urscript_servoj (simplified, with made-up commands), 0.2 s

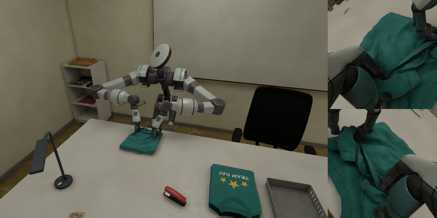R joints 109 51 -80 131 57 -79 58, 599 -82 52, -14 -6 -99, 91 38 -15, 35, tips 21 30 153, 30 85 155, 6 86 155. L joints 108 53 -77 127 59 -77 50, 637 118 58, -14 6 -99, -91 38 15, 36, tips 21 -30 153, 30 -86 154, 6 -86 155. Torso joints 291. Base. Camera 1945 508 1051, -85 -22 -49, -26 97 1
right: servoj([1.9022, 0.8835, -1.3934, 2.2881, 0.9878, -1.3801, 1.0078])
right: rq_move(180)
right: set_thumb([0.021, 0.030, 0.153])
right: set_index([0.030, 0.085, 0.155])
right: set_middle([0.006, 0.086, 0.155])
left: servoj([1.8836, 0.9313, -1.3399, 2.2107, 1.0327, -1.3443, 0.8766])
left: rq_move(179)
left: set_thumb([0.021, -0.030, 0.153])
left: set_index([0.030, -0.086, 0.154])
left: set_middle([0.006, -0.086, 0.155])
set_torso([0.291])
set_base([0.000, 0.000, 0.0000])

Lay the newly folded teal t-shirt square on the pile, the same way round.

right: servoj([1.9006, 0.8861, -1.3929, 2.2978, 0.9855, -1.3837, 1.0137])
right: rq_move(177)
right: set_thumb([0.021, 0.029, 0.153])
right: set_index([0.030, 0.086, 0.155])
left: servoj([1.8829, 0.9369, -1.3380, 2.2226, 1.0327, -1.3479, 0.8820])
left: rq_move(176)
left: set_thumb([0.021, -0.029, 0.153])
left: set_index([0.030, -0.087, 0.154])
left: set_middle([0.006, -0.087, 0.155])
